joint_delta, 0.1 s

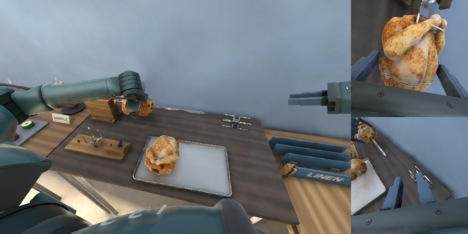R joints 57 44 -31 78 -73 75 -51, 586 -211 227, 30 84 -46, 94 -34 0, 26. L joints 76 64 -79 117 -135 89 155, 507 346 125, 52 35 -77, 80 10 59, 108. Torso joints 392. Base. Camera 108 29 477, 70 25 -67, 34 -94 0

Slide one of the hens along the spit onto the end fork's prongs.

R499499499500498500494500 L502500501504502506500502 B500500500
